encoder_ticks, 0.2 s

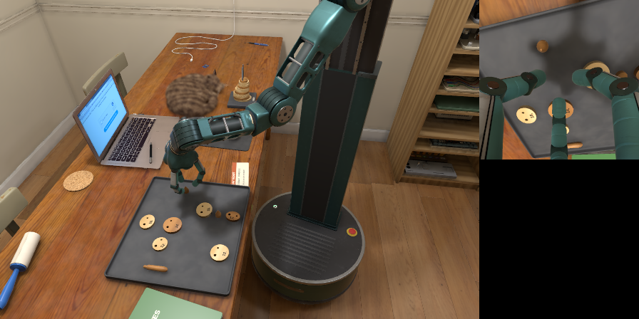R joints 35 29 70 -39 -91 -103, 423 -328 84, 0 0 -100, 45 90 0, 37, tips 0 -27 152, 23 13 152, -23 13 152. Torso joints 707. Base. Camera 1002 146 827, -67 -33 -67, -43 90 -2
2450,2374,2849,1601,1008,880,37,0,-27,152,23,13,152,-23,13,152,707,0,0,2048

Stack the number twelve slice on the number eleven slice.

2451,2371,2855,1602,1007,878,37,0,-26,153,23,13,153,-22,13,152,707,51,0,2047
